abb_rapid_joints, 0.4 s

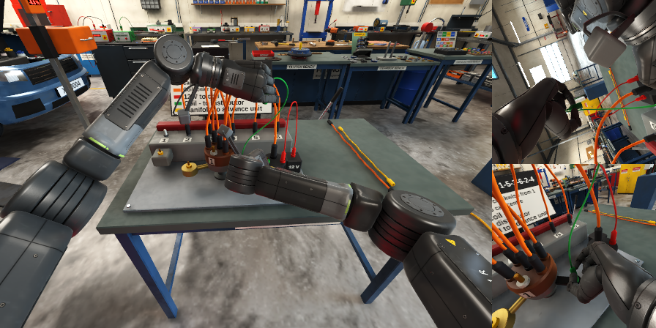R joints 84 13 -81 87 19 -85 139, 662 11 111, 60 42 -68, 61 -79 5, 1, tips 17 34 106, 19 57 108, 7 45 63, -10 43 56, -22 42 51. L joints 93 14 -49 62 108 -63 -113, 644 -55 333, 70 -60 -38, 65 76 -1, 1, tips 18 -35 106, 19 -56 108, 7 -45 63, -10 -43 56, -22 -42 51. Torso joints 218. Base. Head 0 30. Camera 144 0 499, 80 0 -60, 0 -100 0
T_ROB_R: MoveAbsJ [84.0,12.8,-80.9,86.6,18.9,-85.5,139.2], vmax, fine, tool0;
T_ROB_R: g_MoveTo 1.4;
T_ROB_R: Set_thumb [17.1,34.2,106.2];
T_ROB_R: Set_index [18.6,56.5,108.1];
T_ROB_R: Set_middle [6.5,44.7,62.8];
T_ROB_R: Set_ring [-10.1,43.2,55.8];
T_ROB_R: Set_little [-22.0,41.9,50.7];
T_ROB_L: MoveAbsJ [92.9,14.0,-48.8,62.4,108.3,-63.1,-113.1], vmax, fine, tool0;
T_ROB_L: g_MoveTo 0.8;
T_ROB_L: Set_thumb [17.8,-34.8,105.7];
T_ROB_L: Set_index [18.9,-56.3,107.6];
T_ROB_L: Set_middle [6.7,-45.0,62.5];
T_ROB_L: Set_ring [-10.5,-43.3,55.6];
T_ROB_L: Set_little [-22.0,-41.8,51.0];
Set_torso [217.9];
Set_base [0.0,0.0,0.0];
Set_head [-0.1,30.0];

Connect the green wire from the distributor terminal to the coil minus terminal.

T_ROB_R: MoveAbsJ [83.3,12.7,-81.2,86.3,18.1,-85.0,139.5], vmax, fine, tool0;
T_ROB_R: g_MoveTo 0.1;
T_ROB_R: Set_thumb [17.5,39.6,103.6];
T_ROB_R: Set_index [20.4,49.8,104.4];
T_ROB_R: Set_middle [6.6,44.5,63.3];
T_ROB_R: Set_ring [-10.2,43.5,55.7];
T_ROB_R: Set_little [-21.4,41.4,50.9];
T_ROB_L: g_MoveTo 0.6;
T_ROB_L: Set_thumb [18.4,-39.0,103.6];
T_ROB_L: Set_index [19.6,-52.1,105.3];
T_ROB_L: Set_middle [6.7,-45.0,62.4];
T_ROB_L: Set_ring [-10.7,-43.6,55.4];
T_ROB_L: Set_little [-21.4,-41.2,51.7];
Set_base [0.0,-0.2,0.0];
Set_head [-0.2,30.1];
